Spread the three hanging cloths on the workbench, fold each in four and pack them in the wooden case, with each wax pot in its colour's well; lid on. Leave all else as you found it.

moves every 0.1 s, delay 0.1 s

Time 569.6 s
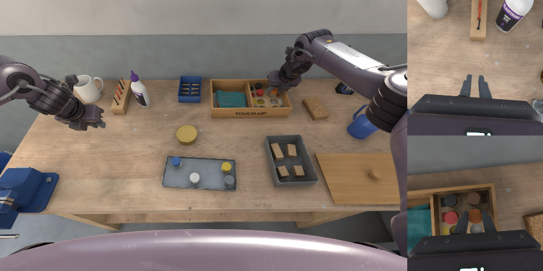C556 R577641405499593537600501501031e589558307 L411629349500594533600500500016e374555262 E500556

R500505498
R501502498
R501501498
R501501498
hold
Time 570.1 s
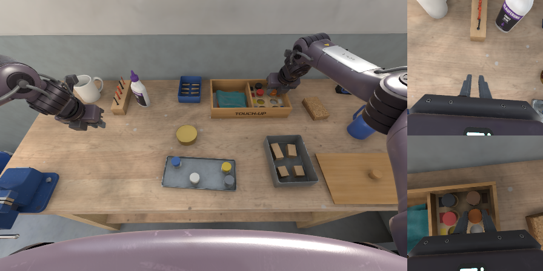C556 R577643405499593538600501501031e588559307 L411629349500594533600500500016e374555262 E500556

hold
R500500498500500500512
hold
hold
hold
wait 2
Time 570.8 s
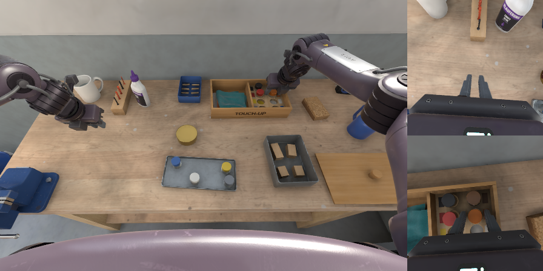C556 R577643405499593537600500501043e588559307 L411629349500594533600500500016e374555262 E500556

hold
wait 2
R501489497
R500479495e503487502
R494472487499497500500
R486471476499494500500
